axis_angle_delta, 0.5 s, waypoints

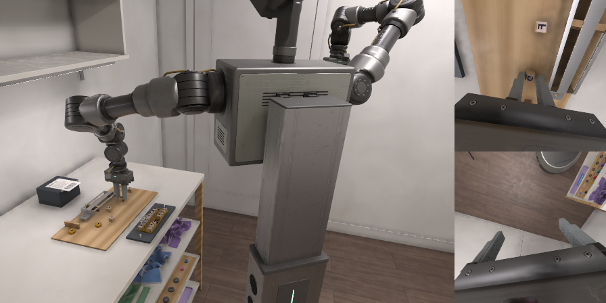R 419 -447 491, 0 0 -100, 0 100 0, 110. L 444 491 33, 0 0 -100, 59 81 0, 24. Base. Camera -763 423 742, 87 -29 -39, -29 -95 4

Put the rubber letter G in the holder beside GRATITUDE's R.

right position: 0.0 0.0 0.0
left position: -0.1 -0.1 -0.1; rotation: 0.56 -0.50 -0.66 0.1; gripper: 1.3
base: 0.0 0.0 0.0
